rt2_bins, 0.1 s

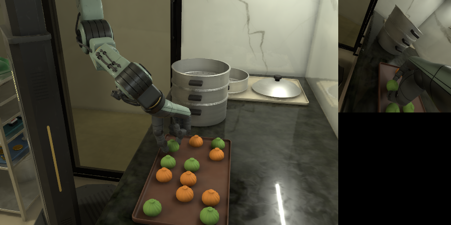R 163 -464 854, 5 -9 -100, 96 26 2, 18, tips 20 30 148, 20 83 150, 8 52 83, -13 49 74. Base. Camera -247 -1131 1336, 46 77 -44, 86 -52 0

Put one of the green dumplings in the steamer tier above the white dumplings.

0 129 128 144 126 127 128 248 128 128 128 128 128 128 128 128 128 128 128 128 128 128 128
